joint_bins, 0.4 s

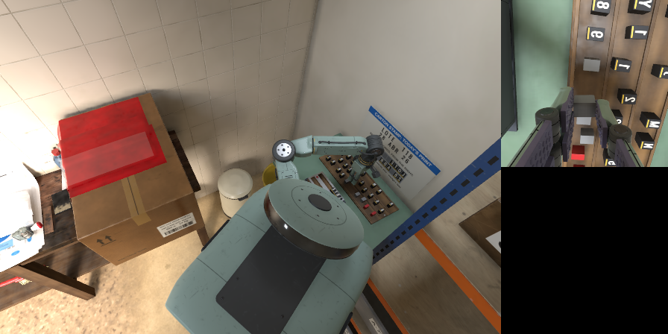R joints -56 108 79 109 -110 -94 -126, 677 -18 96, 1 0 -100, 94 -34 1, 21. Torso joints 598. Base. Camera -184 -56 1209, 45 35 -82, 62 -79 0

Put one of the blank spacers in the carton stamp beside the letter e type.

83 132 85 158 103 112 139 35 128 128 128 128
